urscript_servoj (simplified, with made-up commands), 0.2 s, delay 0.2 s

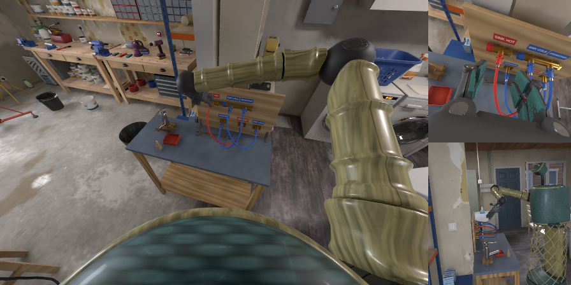R joints 108 19 73 105 -118 -86 -73, 807 50 1197, 65 -22 -73, -32 -95 0, 60. Torso joints 777. Head 0 49. Camera 128 0 1623, 66 0 -75, 0 -100 0
servoj([1.8893, 0.3301, 1.2820, 1.8262, -2.0639, -1.5080, -1.2782])
rq_move(119)
set_torso([0.777])
set_head([0.0016, 0.8476])

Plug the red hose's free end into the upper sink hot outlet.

servoj([1.8935, 0.3282, 1.2848, 1.8298, -2.0552, -1.5147, -1.2766])
set_head([0.0040, 0.8477])
